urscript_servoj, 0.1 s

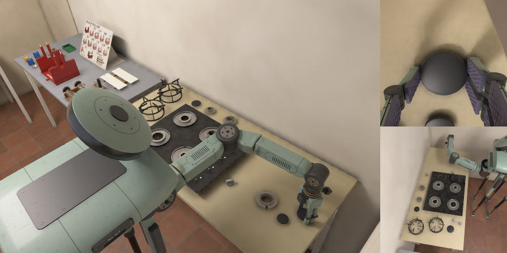R joints 2 102 96 82 77 86 -53, 661 -396 841, 0 1 -100, -49 -87 -1, 58. Torso joints 616. Base. Camera -92 -636 1972, 47 58 -66, 73 -68 -8
servoj([0.0313, 1.7824, 1.6821, 1.4252, 1.3480, 1.4984, -0.9210])
rq_move(132)
set_torso([0.616])
set_base([0.000, 0.000, 0.0000])

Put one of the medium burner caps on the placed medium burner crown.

servoj([0.0275, 1.7867, 1.6785, 1.4267, 1.3446, 1.5020, -0.9190])
rq_move(153)
set_base([0.000, 0.000, 0.0003])
